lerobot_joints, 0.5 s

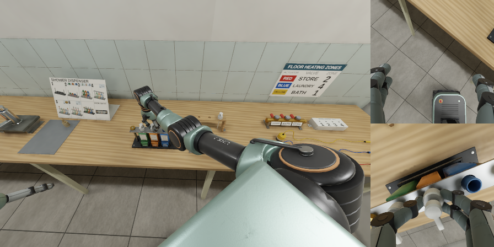R joints 57 -4 35 -2 -92 150, 672 -199 975, -1 -1 -100, -84 -54 1, 21, tips 0 -20 145, 12 20 146, -12 17 147. L joints 17 29 126 35 -112 110, 501 303 1123, 42 -6 -91, -2 -100 5, 126, tips 0 75 145, 12 -74 147, -12 -74 147. Torso joints 833. Base. Head -35 47. Camera 120 -45 1595, 55 -39 -73, -58 -82 0
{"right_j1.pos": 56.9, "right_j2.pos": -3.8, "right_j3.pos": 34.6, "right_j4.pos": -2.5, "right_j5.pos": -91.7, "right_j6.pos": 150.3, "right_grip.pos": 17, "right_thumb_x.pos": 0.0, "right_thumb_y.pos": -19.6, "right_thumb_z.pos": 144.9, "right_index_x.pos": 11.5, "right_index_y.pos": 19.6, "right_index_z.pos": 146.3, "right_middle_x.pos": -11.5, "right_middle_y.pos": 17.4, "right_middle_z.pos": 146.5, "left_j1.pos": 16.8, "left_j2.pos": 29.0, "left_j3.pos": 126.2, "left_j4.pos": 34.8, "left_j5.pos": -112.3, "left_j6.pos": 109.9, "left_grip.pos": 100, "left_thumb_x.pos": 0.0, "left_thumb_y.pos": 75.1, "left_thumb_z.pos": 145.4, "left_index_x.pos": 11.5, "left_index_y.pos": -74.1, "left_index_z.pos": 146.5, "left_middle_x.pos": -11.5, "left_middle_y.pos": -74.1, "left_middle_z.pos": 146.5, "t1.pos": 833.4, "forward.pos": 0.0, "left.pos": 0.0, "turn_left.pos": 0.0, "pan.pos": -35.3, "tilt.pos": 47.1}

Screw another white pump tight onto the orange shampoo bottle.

{"right_j1.pos": 56.6, "right_j2.pos": -3.6, "right_j3.pos": 41.3, "right_j4.pos": -2.4, "right_j5.pos": -97.9, "right_j6.pos": 150.2, "right_grip.pos": 24, "right_thumb_x.pos": 0.0, "right_thumb_y.pos": -25.0, "right_thumb_z.pos": 144.5, "right_index_x.pos": 11.5, "right_index_y.pos": 25.4, "right_index_z.pos": 145.8, "right_middle_x.pos": -11.5, "right_middle_y.pos": 22.9, "right_middle_z.pos": 146.3, "left_j1.pos": 16.7, "left_j2.pos": 29.2, "left_j3.pos": 126.3, "left_j4.pos": 34.9, "left_j5.pos": -112.3, "left_j6.pos": 110.0, "left_grip.pos": 100, "left_thumb_x.pos": 0.0, "left_thumb_y.pos": 75.2, "left_thumb_z.pos": 145.4, "left_index_x.pos": 11.5, "left_index_y.pos": -74.1, "left_index_z.pos": 146.5, "left_middle_x.pos": -11.5, "left_middle_y.pos": -74.1, "left_middle_z.pos": 146.5, "t1.pos": 833.5, "forward.pos": 0.1, "left.pos": 0.0, "turn_left.pos": 0.0, "pan.pos": -35.3, "tilt.pos": 47.1}
